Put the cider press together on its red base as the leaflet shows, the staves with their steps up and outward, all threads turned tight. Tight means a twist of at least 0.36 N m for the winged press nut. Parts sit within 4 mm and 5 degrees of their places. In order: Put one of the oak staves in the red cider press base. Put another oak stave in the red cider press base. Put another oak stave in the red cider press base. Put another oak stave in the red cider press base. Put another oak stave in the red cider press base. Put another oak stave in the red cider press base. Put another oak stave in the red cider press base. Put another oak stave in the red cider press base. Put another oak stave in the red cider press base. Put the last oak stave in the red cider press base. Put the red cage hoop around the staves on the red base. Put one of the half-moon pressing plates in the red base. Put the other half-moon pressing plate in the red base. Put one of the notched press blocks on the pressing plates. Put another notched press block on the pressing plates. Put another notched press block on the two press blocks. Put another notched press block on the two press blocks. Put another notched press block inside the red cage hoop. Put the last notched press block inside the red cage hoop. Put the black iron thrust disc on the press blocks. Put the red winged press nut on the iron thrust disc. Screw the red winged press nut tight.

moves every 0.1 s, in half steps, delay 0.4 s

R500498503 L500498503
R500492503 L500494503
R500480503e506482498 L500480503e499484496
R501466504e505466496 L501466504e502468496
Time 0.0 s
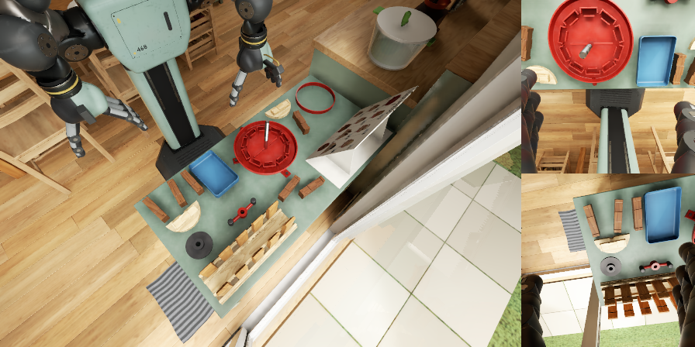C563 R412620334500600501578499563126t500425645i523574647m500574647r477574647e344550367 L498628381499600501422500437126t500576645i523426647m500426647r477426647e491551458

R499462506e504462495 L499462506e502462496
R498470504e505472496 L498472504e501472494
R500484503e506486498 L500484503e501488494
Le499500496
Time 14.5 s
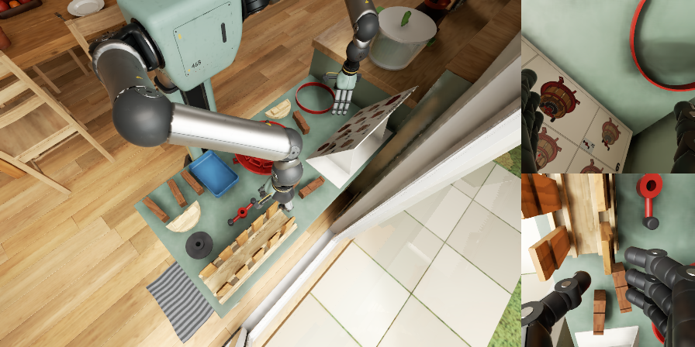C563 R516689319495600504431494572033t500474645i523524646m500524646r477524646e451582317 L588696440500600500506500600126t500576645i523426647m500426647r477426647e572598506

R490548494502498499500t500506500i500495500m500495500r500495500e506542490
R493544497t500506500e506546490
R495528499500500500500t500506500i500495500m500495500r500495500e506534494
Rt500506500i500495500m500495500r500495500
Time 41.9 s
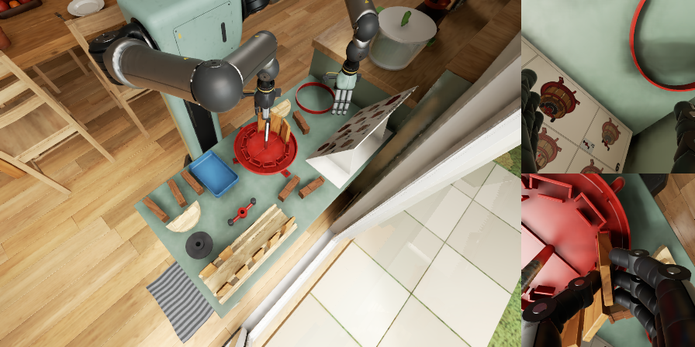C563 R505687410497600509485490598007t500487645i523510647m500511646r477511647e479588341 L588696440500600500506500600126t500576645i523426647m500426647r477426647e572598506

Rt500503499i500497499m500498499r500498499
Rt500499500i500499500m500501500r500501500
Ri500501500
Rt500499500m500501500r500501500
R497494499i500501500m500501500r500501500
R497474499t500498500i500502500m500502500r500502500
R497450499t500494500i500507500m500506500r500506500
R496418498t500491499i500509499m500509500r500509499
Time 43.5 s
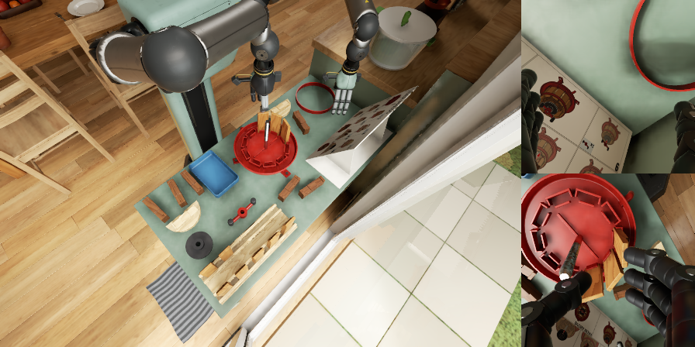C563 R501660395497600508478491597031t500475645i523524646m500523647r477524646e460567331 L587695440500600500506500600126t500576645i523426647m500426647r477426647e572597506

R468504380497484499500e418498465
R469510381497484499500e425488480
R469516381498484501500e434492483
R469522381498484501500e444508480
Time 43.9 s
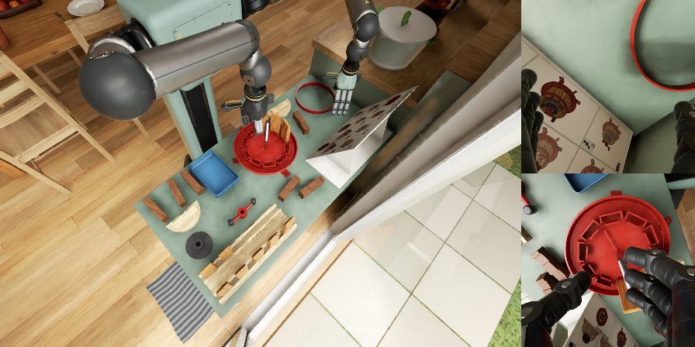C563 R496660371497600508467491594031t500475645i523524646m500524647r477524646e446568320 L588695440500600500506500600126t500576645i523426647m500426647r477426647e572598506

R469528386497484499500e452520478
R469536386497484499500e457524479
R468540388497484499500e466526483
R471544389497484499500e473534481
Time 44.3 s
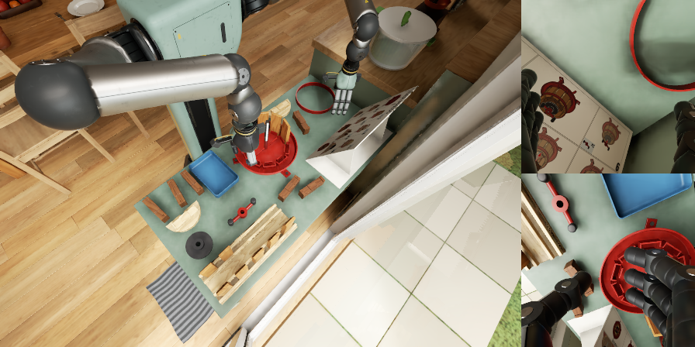C563 R490663345496600507456492589031t500475645i523524646m500524647r477524646e428567314 L588695440500600500506500600126t500576645i523426647m500426647r477426647e572598506

R470546392497486499500e480538482
R469548390497486499500e489534486
R472548391497484499500e498528489
R472548391497484499500e501542486
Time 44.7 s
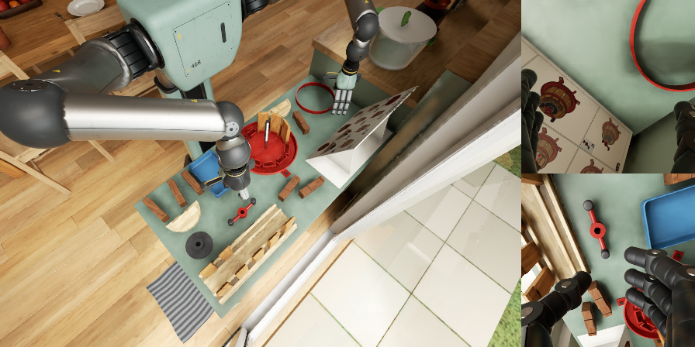C563 R484672320496600506445492583031t500475645i523524646m500524647r477524646e418572310 L588695440500600500506500600126t500576645i523426647m500426647r477426647e572598506

R473544400497486499500e503544486
R477536423500490500500
R486522450499494498500
R495508475497496499500
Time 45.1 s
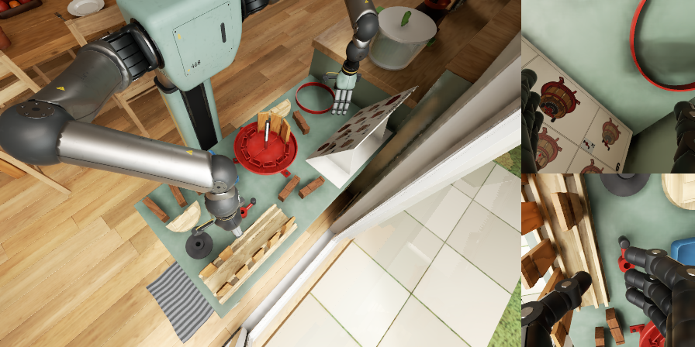C563 R478682295495600505436493577031t500475645i523524646m500524647r477524646e414579306 L587695440500600500506500600126t500576645i523426647m500426647r477426647e572598506

hold
hold
hold
hold
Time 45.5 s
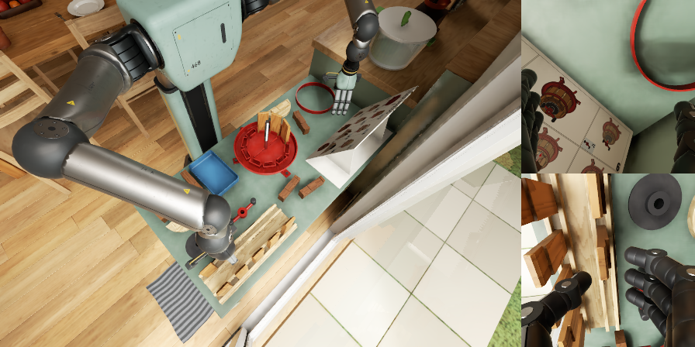C563 R474690280495600505431493572031t500475645i523524646m500524647r477524646e415586304 L587695439500600500506500600126t500576645i523426647m500426647r477426647e571598506

hold
R500518500t500503500i500497500m500496500r500497500e504520495
R501538502t500505500i500495500m500495500r500496500e507538491
R498546501502500499500m500495500r500496500
R499540498t500505500i500495500m500495500r500496500
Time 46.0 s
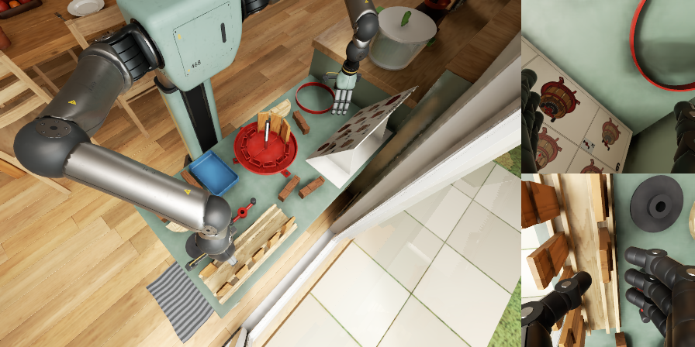C563 R474689280495600505431493572031t500475645i523524646m500524647r477524646e415586304 L587695440500600500506500600126t500576645i523426647m500426647r477426647e571598506

R498524501t500505500i500495500m500495500r500496500
Rt500505500i500495500m500495500r500496500
Rt500505500i500495500m500495500r500496500
Rt500505500i500495500m500495500r500496500
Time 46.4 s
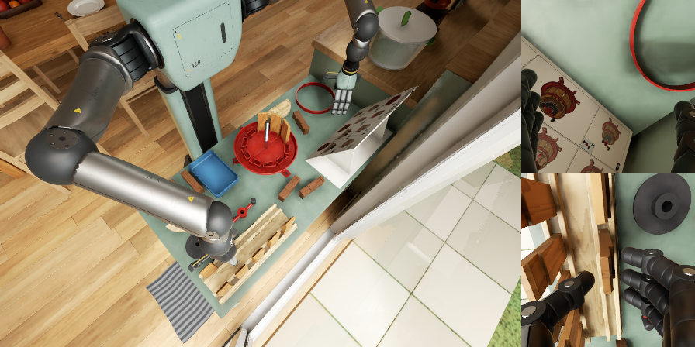C563 R474696280495600505431493572024t500478645i523520646m500519647r477521646e416592303 L588695440500600500506500600126t500576645i523426647m500426647r477426647e572598506

Rt500505500i500495500m500495500r500496500
Rt500505500i500495500m500495500r500496500
Rt500499500i500495500m500500499r500496500
Ri500500499m500500499r500496500
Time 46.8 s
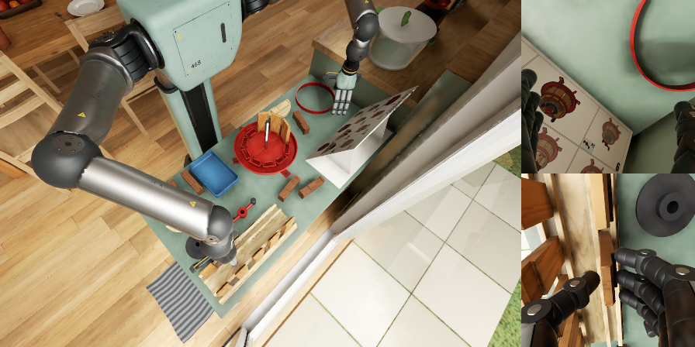C563 R474699280495600505431493572013t500483645i523515646m500514647r477517646e416594303 L587695440500600500506500600126t500576645i523426647m500426647r477426647e571598506

Ri500501499r500495500
Rt500502499i500499499r500501500
Rt500506498i500496499m500498499r500500499
Rt500509497i500495499m500496499r500498499
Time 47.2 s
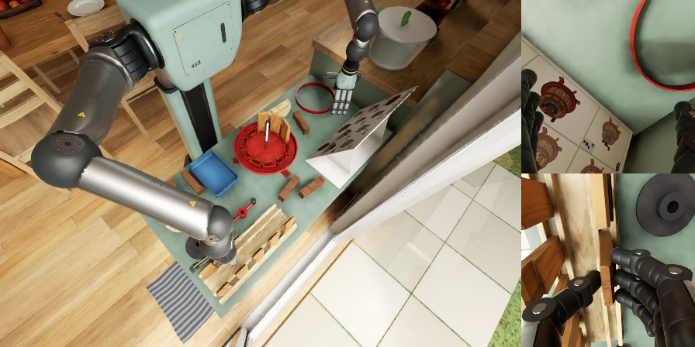C563 R474699280495600505431493572008t500486646i523511647m500511647r477512646e416594303 L588695440500600500506500600126t500576645i523426647m500426647r477426647e572598506

Rt500510496i500494498m500495498r500496498
Rr500495498
hold
R498496501t500508497
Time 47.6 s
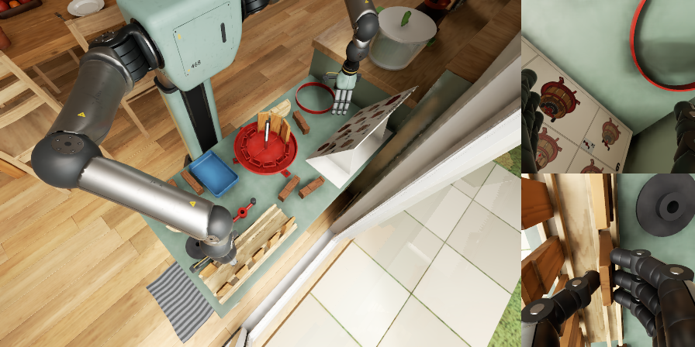C563 R474699280495600505431493572009t500485645i523511646m500511646r477511647e416594303 L587695440500600500506500600126t500576645i523426647m500426647r477426647e572598506

R498476501
R500452507
R503438540
R508436579501500497500
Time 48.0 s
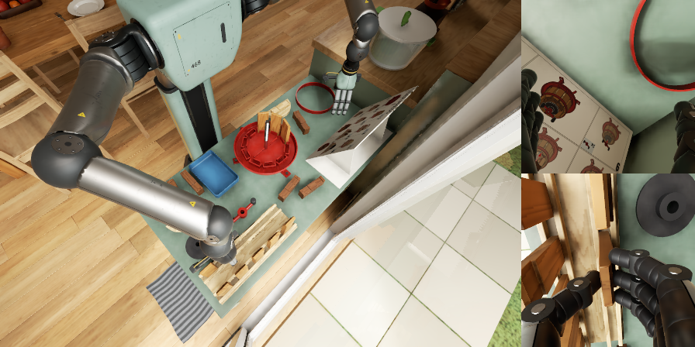C563 R474699280495600505431493572007t500486645i523510646m500511646r477511646e416594303 L587695440500600500506500600126t500576645i523426647m500426647r477426647e572598506

R511446605502500496500
R511462617
R514472622503500498500e506480506
R515476624e515482505
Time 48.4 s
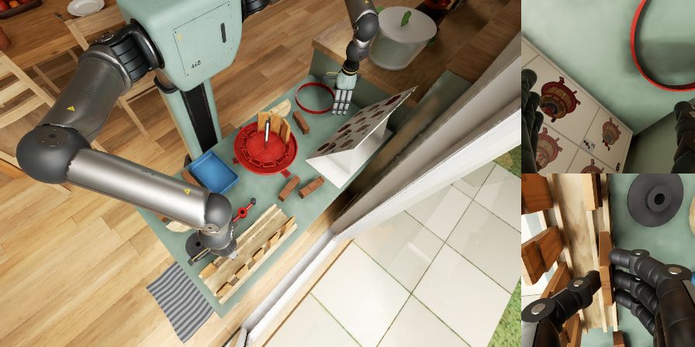C563 R475689286496600505431493572007t500486645i523510646m500511646r477511646e414589303 L587695439500600500506500600126t500576645i523426647m500426647r477426647e571598506

R515478626505500497500e521490504
R515482626e530492503
R516486628505498497500e546490507
R515490626
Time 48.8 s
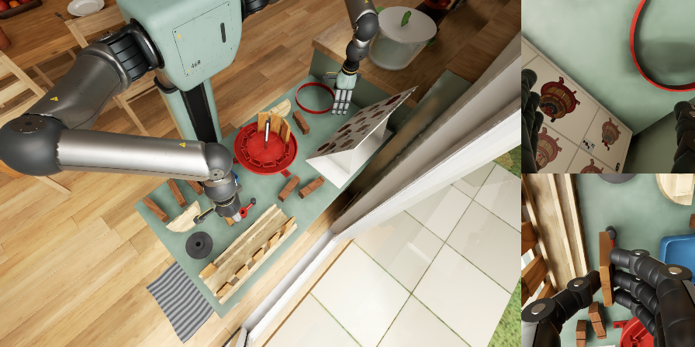C563 R478681311498600506430494572007t500486645i523510646m500511646r477511646e410585304 L587695440500600500506500600126t500576645i523426647m500426647r477426647e572598506

R513492627505500497500
R514492629
R515492626505500497500
R516492628e591488532
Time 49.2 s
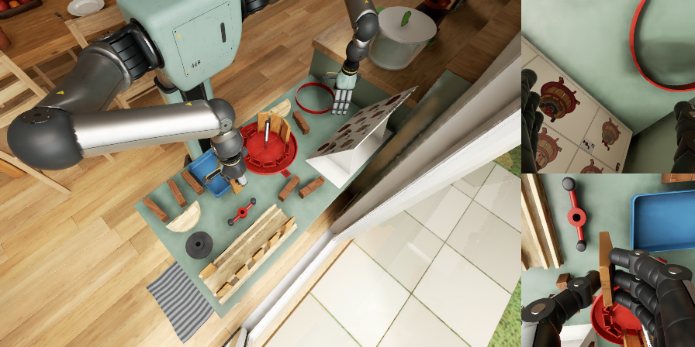C563 R482678338500600508430494571007t500486645i523510646m500511646r477511646e416582305 L587695440500600500506500600126t500576645i523426647m500426647r477426647e572598506

R516490628505500497500e596486543
R514490625505500497500e594490549
R514492625e599496557
R513496616503500498500e593496566
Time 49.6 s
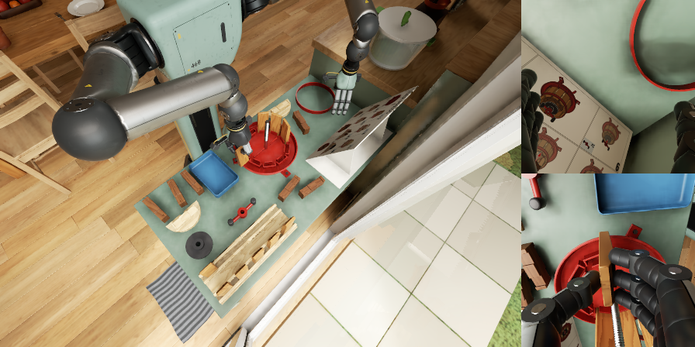C563 R486676370502599510430494571007t500486645i523510646m500511646r477511646e438579311 L588695440500600500506500600126t500576645i523426647m500426647r477426647e572598506

R507512586503500498500
R501526541
R498522513
hold
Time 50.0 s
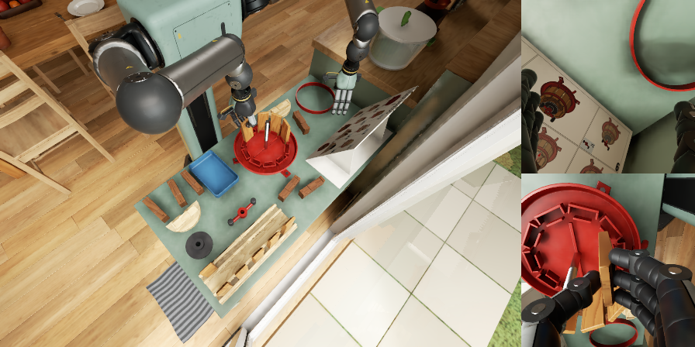C563 R489675394503599512430493571007t500486645i523510646m500511646r477511646e454578320 L588695440500600500506500600126t500576645i523426647m500426647r477426647e572597506

R497500499
hold
hold
R500502500
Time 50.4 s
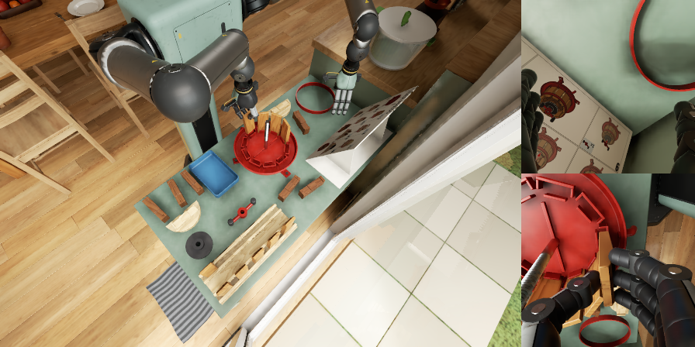C563 R490679403503599513430493571007t500486645i523510646m500511646r477511646e465580328 L588695440500600500506500600126t500576645i523426647m500426647r477426647e572598506

R502508499
R502510499
R500508500
R497508499
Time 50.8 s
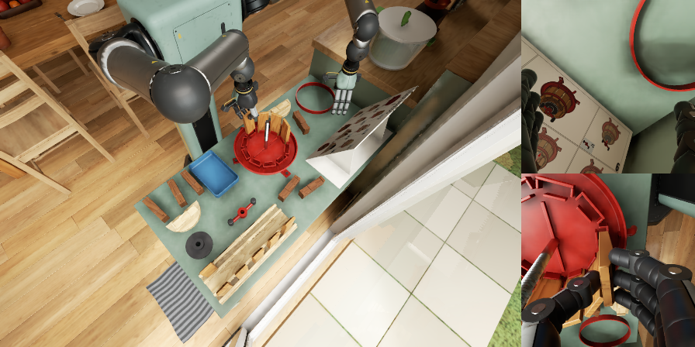C563 R490679403503599513430493571007t500486645i523510646m500511646r477511646e465580328 L588695440500600500506500600126t500576645i523426647m500426647r477426647e572598506

R495508499
R495506499
R497502499499502503500
R499502503496502505500
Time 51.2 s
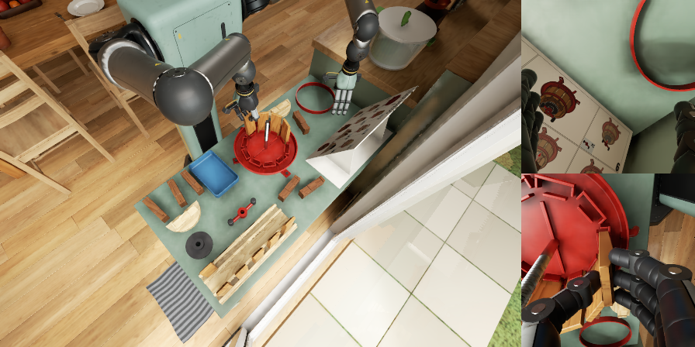C563 R491681402503599513430493571007t500486645i523510646m500511646r477511646e466582328 L588695440500600500506500600126t500576645i523426647m500426647r477426647e572598506

R500502504494500506500
R503500505
R503500505495500503500
R503502505494500506500t500507498i500493498
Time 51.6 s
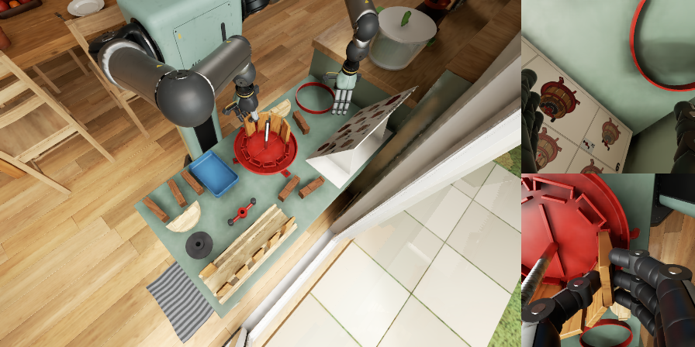C563 R491683402502599513430492571007t500486645i523510646m500511646r477511646e467583328 L588695440500600500506500600126t500576645i523426647m500426647r477426647e572598506

R503502505496500505500
R503504505495500503500
R501506506495500503500
R501508506
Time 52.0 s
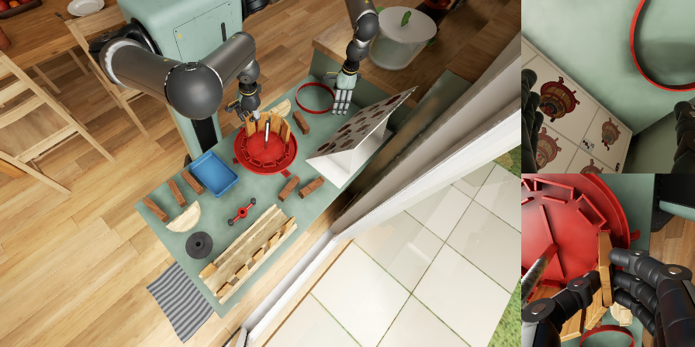C563 R491683403498600508430493572007t500486645i523510646m500511646r477511646e470582332 L588695440500600500506500600126t500576645i523426647m500426647r477426647e572598506

R499508503498500501500
R498510501
R498510501
R498510501
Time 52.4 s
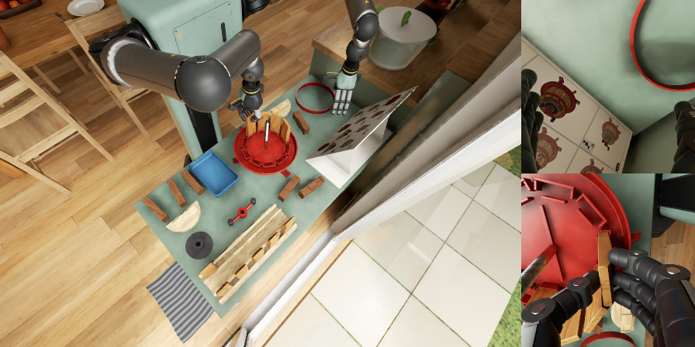C563 R493685404495600505431493572007t500486645i523509647m500510646r477511646e474582337 L588695440500600500506500600126t500576645i523426647m500426647r477426647e572598506

R497510499
R497498499
hold
hold
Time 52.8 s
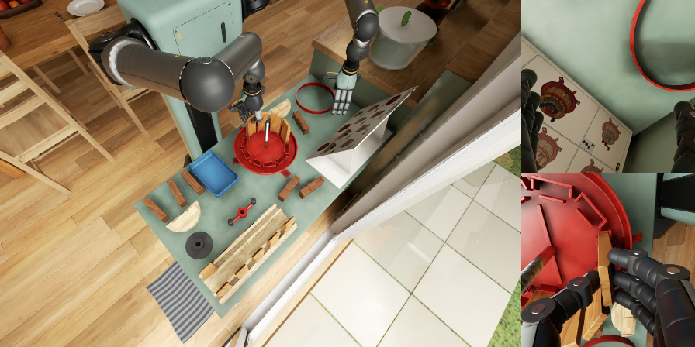C563 R493687405495600504431493572007t500486645i523509647m500510646r477511646e476584338 L588695440500600500506500600126t500576645i523426647m500426647r477426647e572598506

hold
hold
hold
Rt500506497i500496498m500498499r500497499
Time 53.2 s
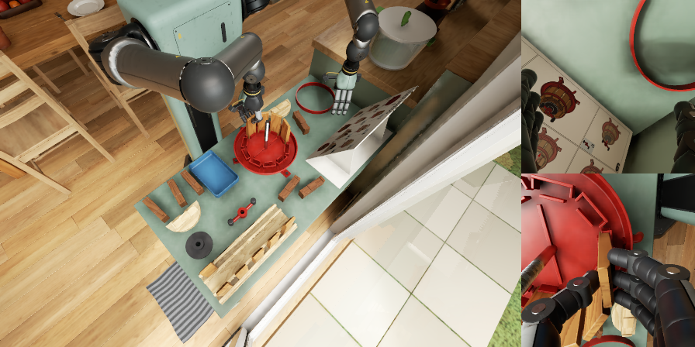C563 R493687405495600504431493572007t500485645i523509647m500510646r477511646e476584338 L588696440500600500506500600126t500576645i523426647m500426647r477426647e572598506

R496496500t500502499i500499499m500499500r500499500
Rt500499500i500501500m500501500r500501500
hold
R498498501t500499500i500501500m500501500r500501500
R498494501t500499500i500501500m500501500r500501500
R497476499t500497500i500503500m500503500r500503500
R496456493500504500500t500494500i500508500m500507500r500507500
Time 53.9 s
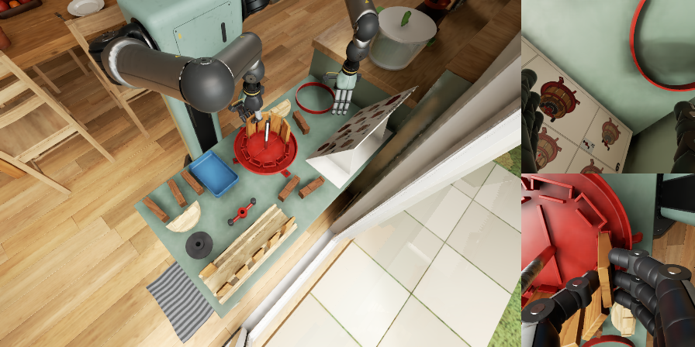C563 R493687405495600504431493572009t500484645i523510647m500511646r477511646e475584338 L588695440500600500506500600126t500576645i523426647m500426647r477426647e572598506

R489438467500522500500t500492499i500512500m500510500r500510500
R482432434498542501500t500493499m500509500r500509500
R475440408497558502500
R471454394497568502500i500503500e399460439
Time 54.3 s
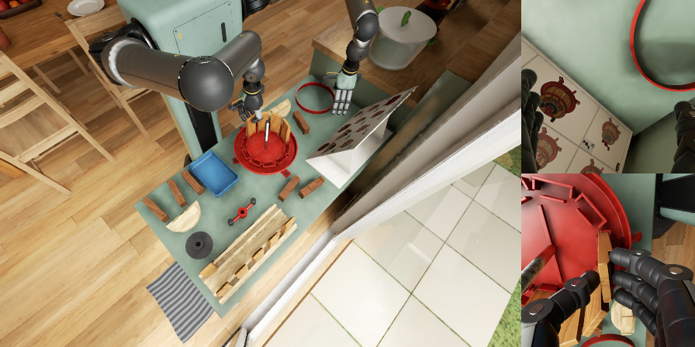C563 R493685405495600504431493572012t500483646i523511647m500512646r477513646e475582338 L588695440500600500506500600126t500576645i523426647m500426647r477426647e572598506

R471464389496572500500t500499500m500502500e390456449
R471474389494574501500e395478453
R471486389495574503500e403494458
R471496389496572500500e404490469
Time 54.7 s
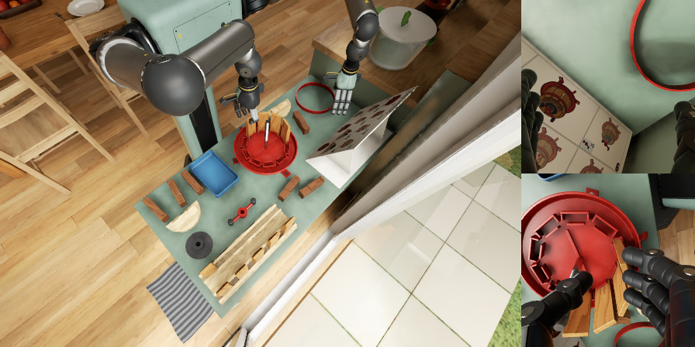C563 R490671392496600504454494589029t500475645i523522647m500522646r477523646e461575326 L588695440500600500506500600126t500576645i523426647m500426647r477426647e572598506

R471506385496574500500e408502471
R470514387496574500500e420522471
R470522387496574500500e424532471
R469528386496574498500e433518486
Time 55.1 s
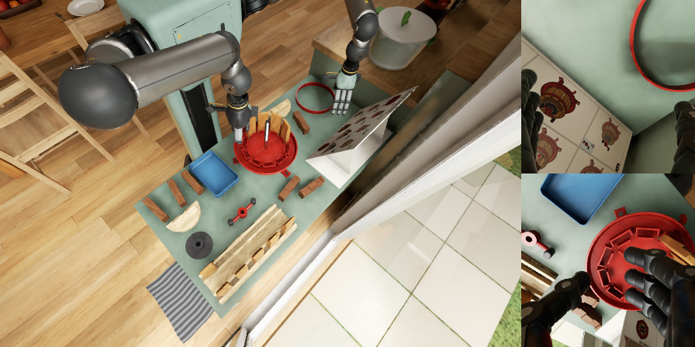C563 R484666367497600503509497600032t500474645i523524647m500524646r477524646e437569315 L587695440500600500506500600126t500576645i523426647m500426647r477426647e572598506

R471532389496572498500e441514491
R470532387496574498500e449530489
R470532387497574499500e452538487
R469532386496574498500e459536490
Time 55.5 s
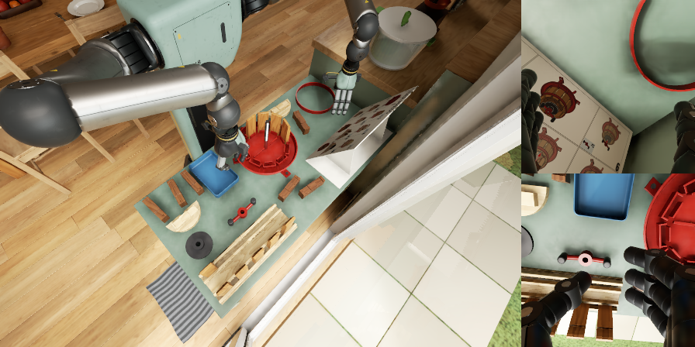C563 R478669342498600502562500579032t500474645i523524647m500524646r477524646e417573309 L588695440500600500506500600126t500576645i523426647m500426647r477426647e572598506

R471532389496572498500e469532491
R471530389496572498500e476538491
R470532387498574497500
R471532389498574497500
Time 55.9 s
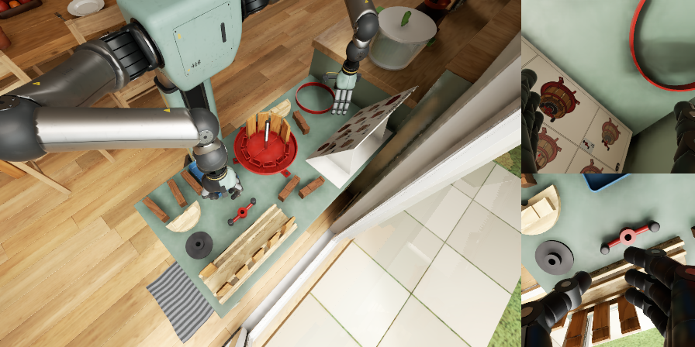C563 R473676317500600501594500533032t500474645i523524647m500524646r477524646e404579306 L588695440500600500506500600126t500576645i523426647m500426647r477426647e572598506

R473530393498572497500
R475528399498568497500
R481522421498552497500
R486514445498536497500
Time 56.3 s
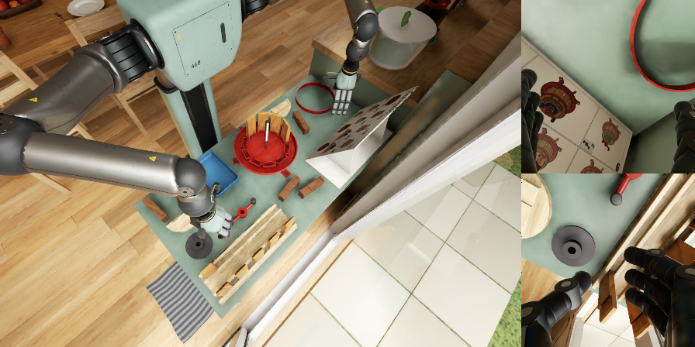C563 R467683292501600499597499478032t500474645i523524647m500524646r477524646e397587305 L587695440500600500506500600126t500576645i523426647m500426647r477426647e572598506

R495504475499518498500
R499500494
hold
R499498503
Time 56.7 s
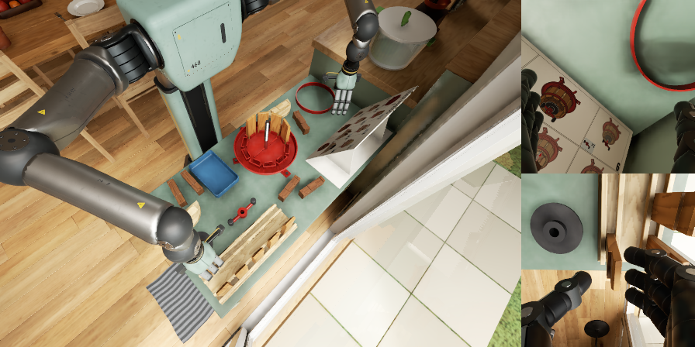C563 R462690270502600498575497434032t500474645i523524647m500524646r477524646e397593303 L587695439500600500506500600126t500576645i523426647m500426647r477426647e571598506

hold
hold
R499516503t500503500i500496500m500498500r500497500e511500498
R503532505497500499500t500505500i500495500m500496500r500496500
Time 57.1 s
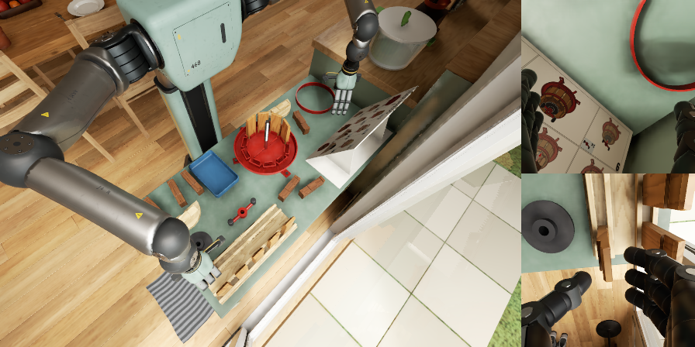C563 R461691267503600498570496428032t500474645i523524647m500524646r477524646e398594303 L587695440500600500506500600126t500576645i523426647m500426647r477426647e571598506

R500538504i500495500r500496500
R499534503t500505500i500495500m500496500r500496500
R498520501t500505500i500495500m500496500r500496500
Ri500495500m500496500r500496500
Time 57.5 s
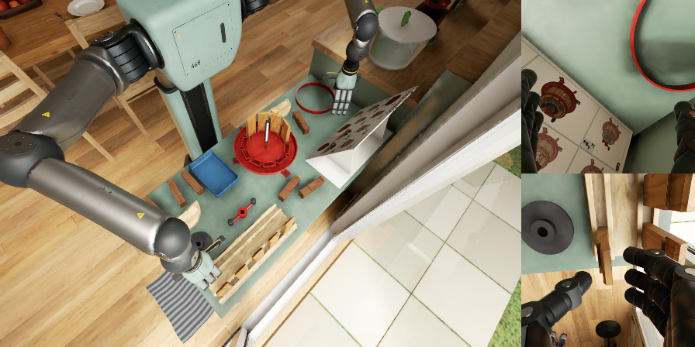C563 R461693267503600497570496428030t500476645i523522647m500523646r477522646e398594303 L587695440500600500506500600126t500576645i523426647m500426647r477426647e572598506

Rt500505500i500495499m500496500r500496500
Rt500504500i500495499m500496500r500496500
Rt500504500i500495500m500496500r500496500
Rt500504500m500496500r500496500
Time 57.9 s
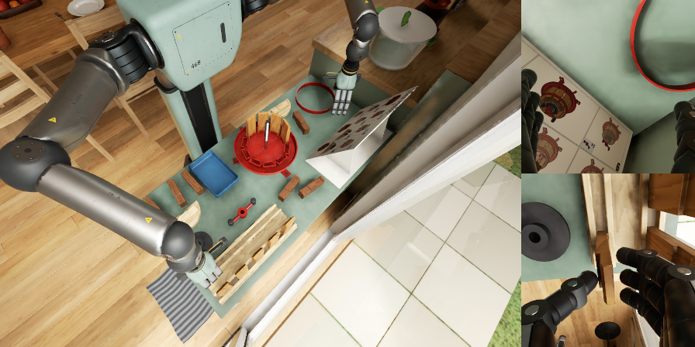C563 R461699267503600497570495429019t500481645i523516647m500518646r477518646e399597302 L587695439500600500506500600126t500576645i523426647m500426647r477426647e572598506

Rt500499500i500501500m500496500r500496500
Rt500499500i500501500m500496500r500501500
Rm500496500r500501500
Rt500502499i500499500m500501500r500499500
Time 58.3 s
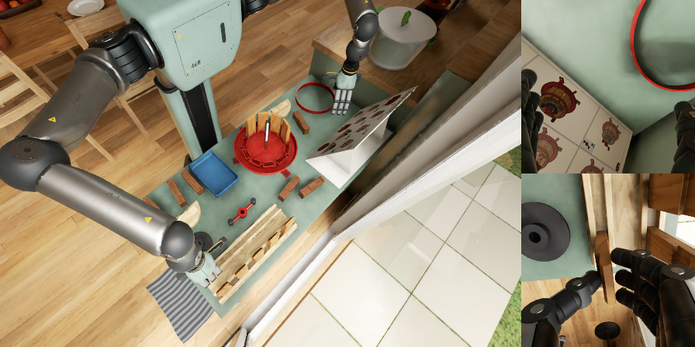C563 R461699267503600496570495429010t500485645i523511647m500513646r477513646e399597302 L587695440500600500506500600126t500576645i523426647m500426647r477426647e572598506

Rt500505498i500498499m500500499r500497499
Rt500508497i500496499m500498499r500495499
R499494503500498500500t500509496i500496498m500496498r500495498
R499474503500492500500t500508497
R500450504500482500500m500496499
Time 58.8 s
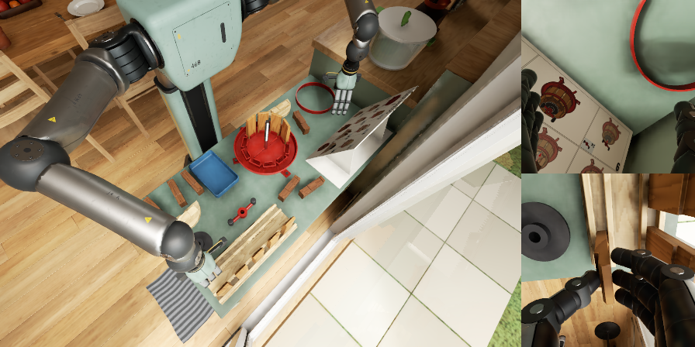C563 R461699267503600496570495429009t500484645i523512647m500511647r477513647e399597302 L587695440500600500506500600126t500576645i523426647m500426647r477426647e572598506

R508426516501464502500i500496499
R518414534500444504500e510454508
R533434555500432504500e521454508
R543468572502428503500e531468505
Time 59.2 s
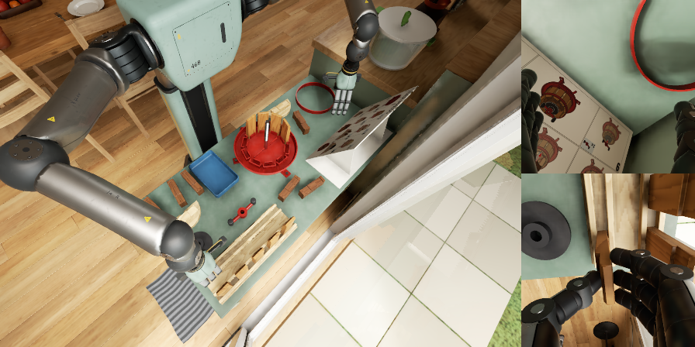C563 R461697267503600497572495430007t500486644i523511646m500511646r477511646e399596302 L587695439500600500506500600126t500576645i523426647m500426647r477426647e572598506

R548484581502426503500e534478503
R547490583504426502500e539482502
R547492583503426501500e543478505
R549490582503426501500
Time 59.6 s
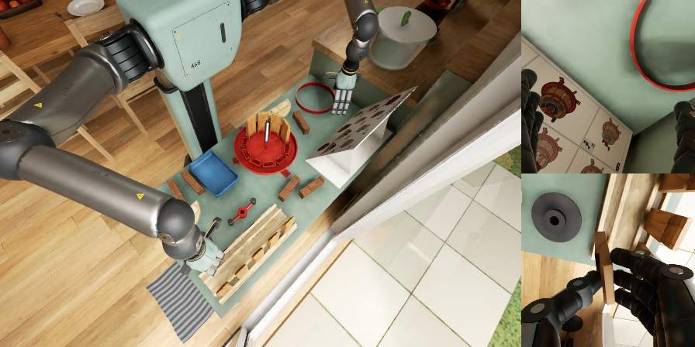C563 R465682274502600498592497462007t500486644i523511646m500511646r477511646e399587304 L587695440500600500506500600126t500576645i523426647m500426647r477426647e572598506

R547490583503426501500
R549492585504426500500
R547494583503426498500
R548492581503426498500e558480515
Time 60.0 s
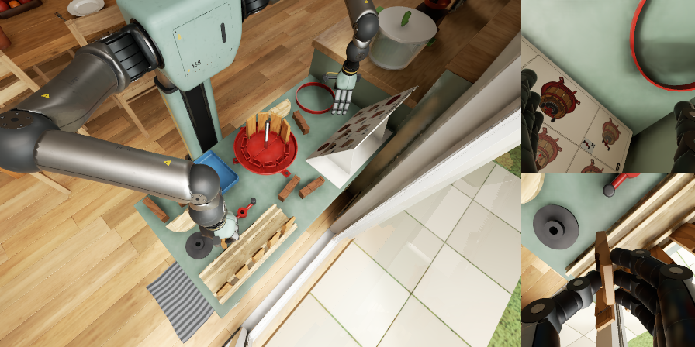C563 R476680292501600500598499518007t500486644i523511647m500511646r477511646e407582305 L588695439500600500506500600126t500576645i523426647m500426647r477426647e572598506

R547490583503426498500e565478519
R549490585503426498500e563480520
R546492582502428496500e563484523
R546492582504426495500e565484527
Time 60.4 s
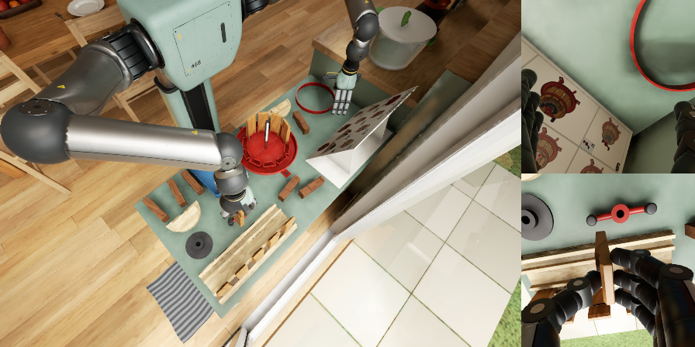C563 R487678310500600503573498568007t500486644i523511647m500511646r477511646e417578307 L588695440500600500506500600126t500576645i523426647m500426647r477426647e572598506

R546492582505426497500
R547490583504426495500
R547492583504426495500
R546494582504426495500
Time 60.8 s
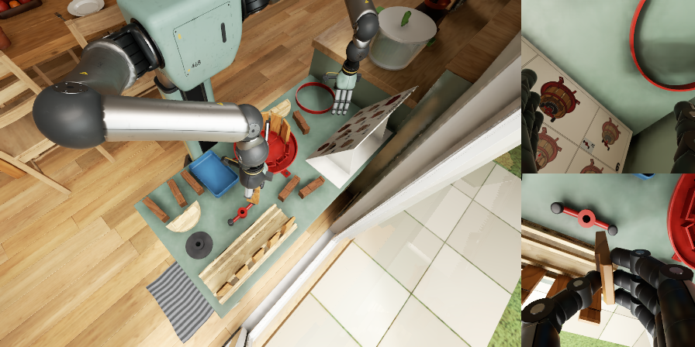C563 R499676331499600505518495598007t500486644i523511647m500511646r477511646e434573313 L588696440500600500506500600126t500576645i523426647m500426647r477426647e572598506

R545494583506426494500e562488545
R546494582505426492500e561486552
R546494582505428492500
R547496583505426492500
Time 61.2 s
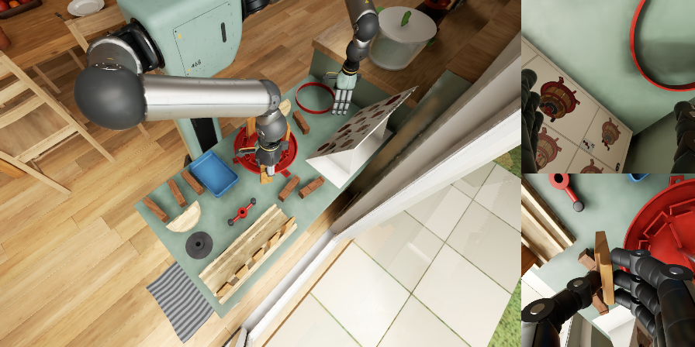C563 R510675349498600508462492592007t500486644i523511647m500511646r477511646e449570321 L588695440500600500506500600126t500576645i523426647m500426647r477426647e572598506

R545498580505428492500
R541502573505434492500t500506498i500495498m500495498r500497499
R525518550503456493500
R511530526502478496500
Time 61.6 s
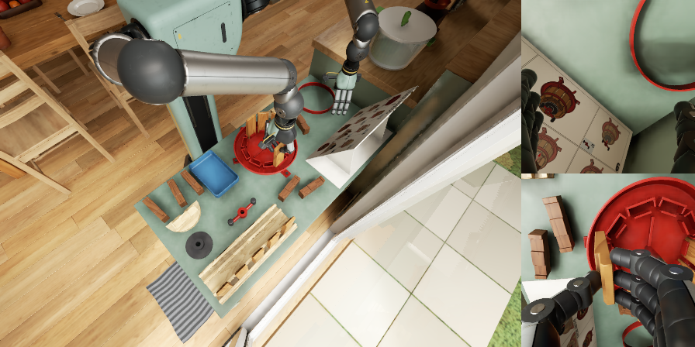C563 R520674365497599511422491562007t500486644i523511647m500511646r477511646e459568330 L588695440500600500506500600126t500576645i523426647m500426647r477426647e572598506

R501522506501492497500
R497506499501498497500
R496498500
hold
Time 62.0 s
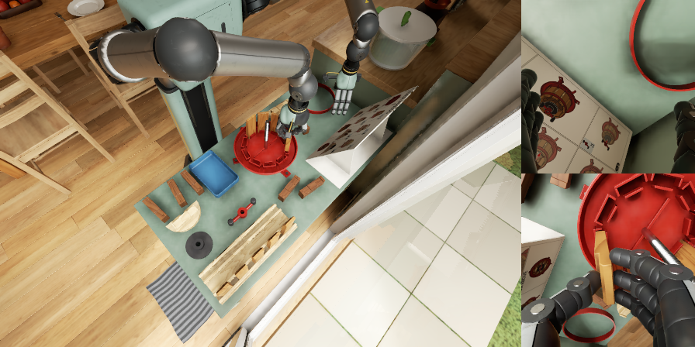C563 R529676381497599512402494520007t500486644i523510646m500511646r477511646e470568341 L588695440500600500506500600126t500576645i523426647m500426647r477426647e572598506

hold
R498502504501500502500
R498506504501502502500
R497510502501502502500
